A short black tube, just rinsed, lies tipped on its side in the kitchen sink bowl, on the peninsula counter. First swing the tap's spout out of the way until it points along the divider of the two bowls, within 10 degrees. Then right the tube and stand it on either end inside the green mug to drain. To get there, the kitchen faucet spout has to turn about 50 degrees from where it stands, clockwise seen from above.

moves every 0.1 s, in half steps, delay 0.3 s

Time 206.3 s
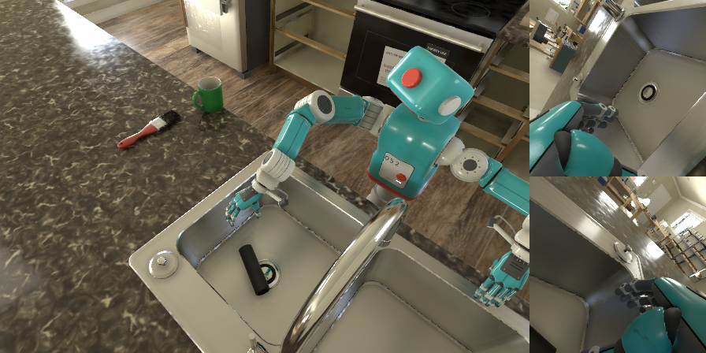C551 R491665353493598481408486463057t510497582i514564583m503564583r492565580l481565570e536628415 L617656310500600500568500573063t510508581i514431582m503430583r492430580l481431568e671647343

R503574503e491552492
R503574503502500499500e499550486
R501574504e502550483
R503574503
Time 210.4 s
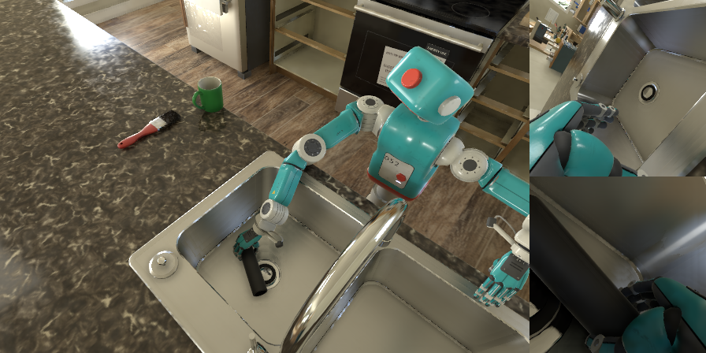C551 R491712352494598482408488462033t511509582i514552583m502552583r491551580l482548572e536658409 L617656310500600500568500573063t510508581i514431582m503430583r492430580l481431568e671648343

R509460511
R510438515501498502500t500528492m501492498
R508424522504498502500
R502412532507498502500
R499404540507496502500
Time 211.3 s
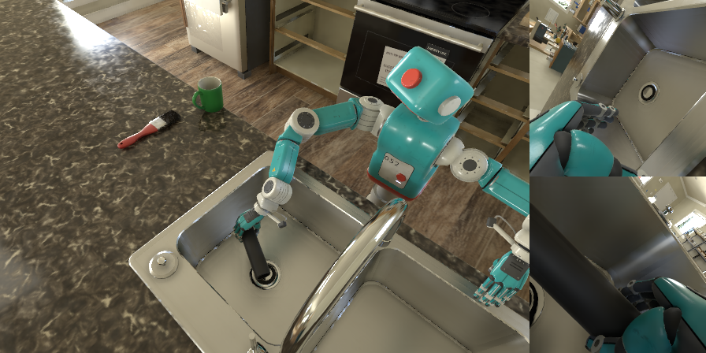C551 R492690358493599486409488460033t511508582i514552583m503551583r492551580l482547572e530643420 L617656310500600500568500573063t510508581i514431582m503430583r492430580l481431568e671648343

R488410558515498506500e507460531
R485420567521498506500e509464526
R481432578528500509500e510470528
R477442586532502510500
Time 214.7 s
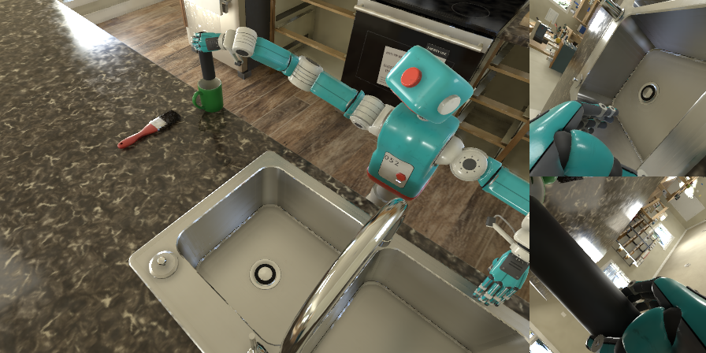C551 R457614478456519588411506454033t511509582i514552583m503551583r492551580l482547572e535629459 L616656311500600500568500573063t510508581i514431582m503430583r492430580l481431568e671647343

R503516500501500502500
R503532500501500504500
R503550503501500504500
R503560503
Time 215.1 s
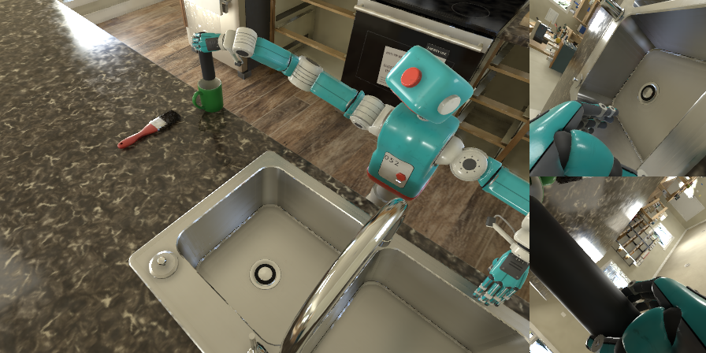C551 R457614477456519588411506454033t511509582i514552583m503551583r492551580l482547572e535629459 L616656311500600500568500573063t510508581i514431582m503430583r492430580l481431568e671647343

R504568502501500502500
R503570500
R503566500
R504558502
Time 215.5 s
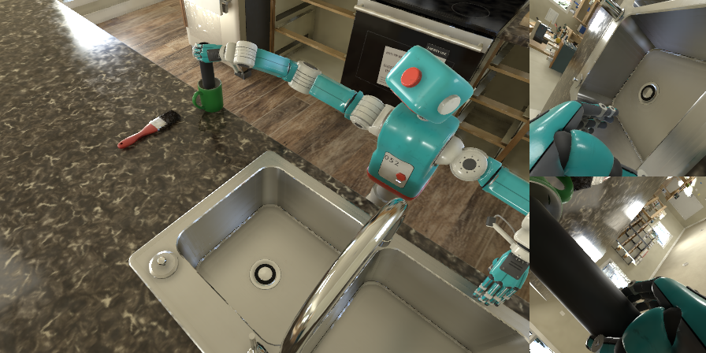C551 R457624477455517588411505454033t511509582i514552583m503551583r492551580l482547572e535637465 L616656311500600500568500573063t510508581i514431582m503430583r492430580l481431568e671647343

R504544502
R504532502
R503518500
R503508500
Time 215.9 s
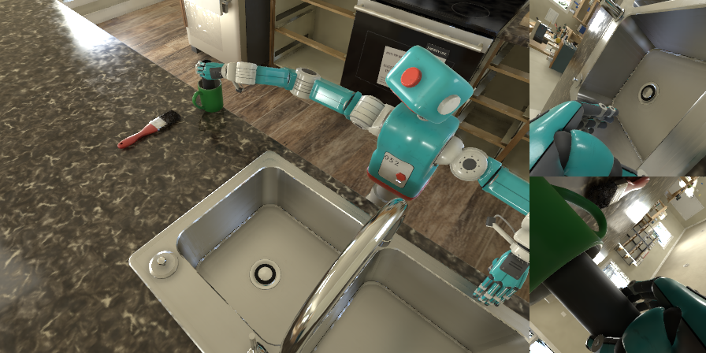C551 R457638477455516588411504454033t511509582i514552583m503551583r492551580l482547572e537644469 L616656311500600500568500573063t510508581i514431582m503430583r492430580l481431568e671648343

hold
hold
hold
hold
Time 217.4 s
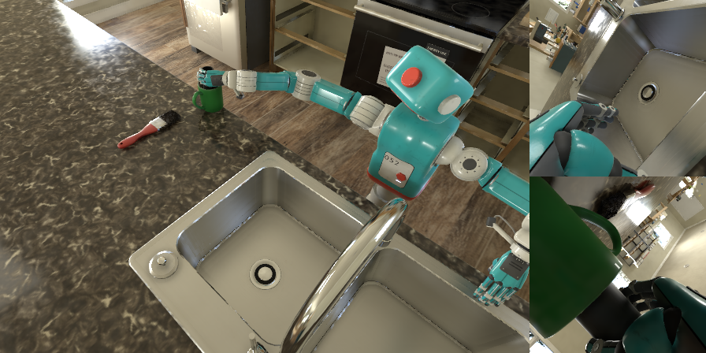C551 R457643477455517588411504454038t509506582i513554583m502553583r491553581l482549572e538646470 L616656311500600500568500573063t510508581i514431582m503430583r492430580l481431568e671648343

hold
R506488498
R509476492t500501500
R519462485
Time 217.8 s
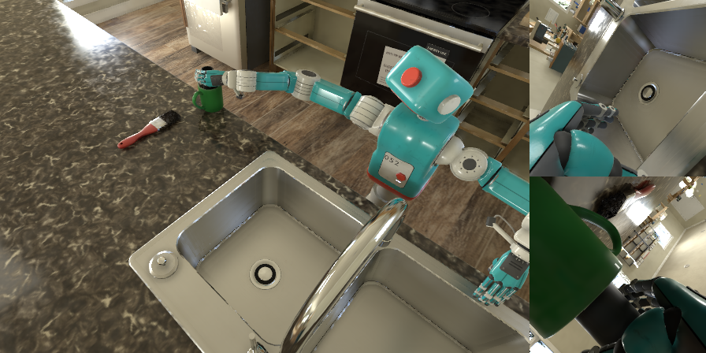C551 R457643477455517588411504454056t510497582i513563583m502563583r491563581l482562571e537646470 L616656311500600500568500573063t510508581i514431582m503430583r492430580l481431568e671648343

R529450479
R544444472
R556442467
R559446468
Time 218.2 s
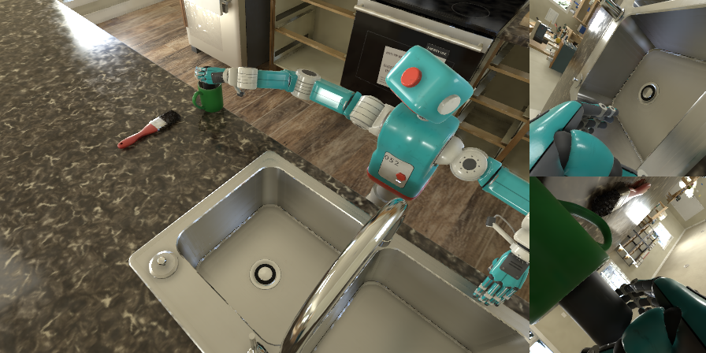C551 R458638476455517588411504454055t510498582i513563583m502564583r491564581l482562570e537645470 L616656311500600500568500573063t510508581i514431582m503430583r492430580l481431568e671648343

R557452472
R545464479
R530476486
R515488493
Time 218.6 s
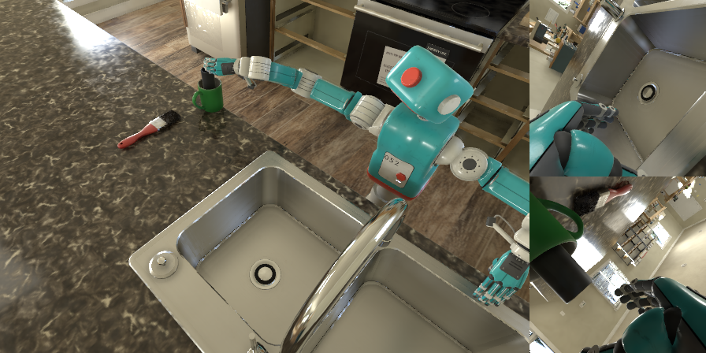C551 R468627469455517588411504454055t510499582i513563583m502564583r491564581l482562570e538645471 L616656311500600500568500573063t510508581i514431582m503430583r492430580l481431568e671648343

hold
hold
R503498503
hold
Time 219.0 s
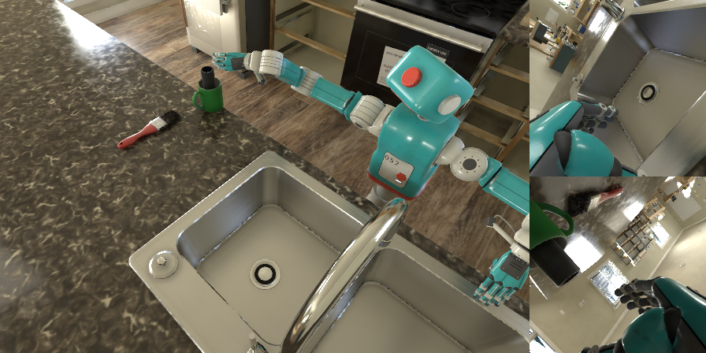C551 R475622466455517588411504454055t510499582i513563583m502564583r491564581l482562570e538644471 L616656311500600500568500573063t510508581i514431582m503430583r492430580l481431568e671648343

hold
hold
hold
hold
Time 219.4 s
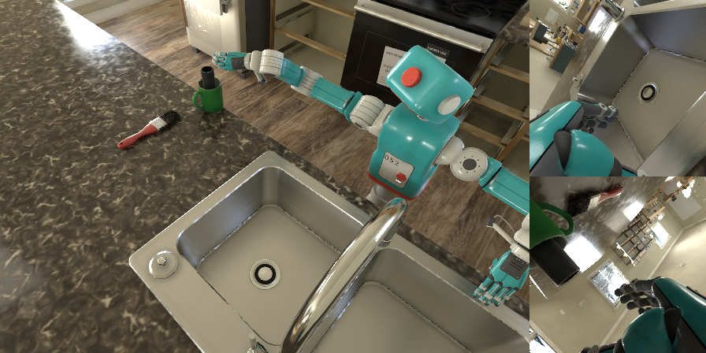C551 R475622466455517588411504454055t510499582i513563583m502564583r491564581l482562570e538644471 L616656311500600500568500573063t510508581i514431582m503430583r492430580l481431568e671648343

hold
hold
hold
hold
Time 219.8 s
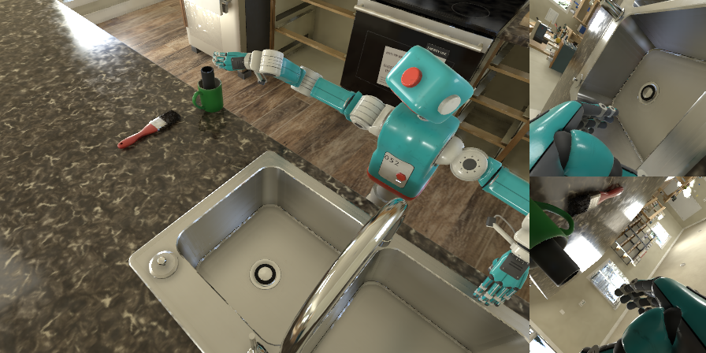C551 R475622466455517588411504454055t510499582i513563583m502564583r491564581l482562570e538644471 L616656311500600500568500573063t510508581i514431582m503430583r492430580l481431568e671648343

done
